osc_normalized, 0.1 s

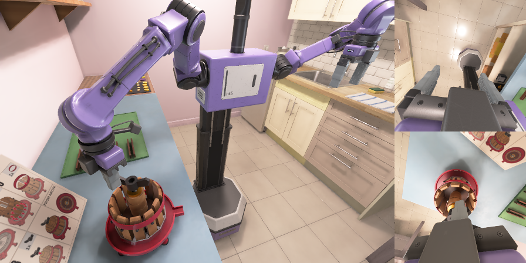R 440 -560 1093, 0 1 -100, -80 -60 0, 0. L 389 258 1267, 0 0 -100, 0 -100 0, 94. Base. Camera 803 -466 1468, -78 29 -56, 34 94 2

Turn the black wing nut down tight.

[-0.038, 0.115, 0.001, 0.002, -0.001, 0.103, 1.00, 0.000, 0.000, 0.000, 0.000, 0.000, 0.000, -1.00, 0.000, 0.000, 0.000]
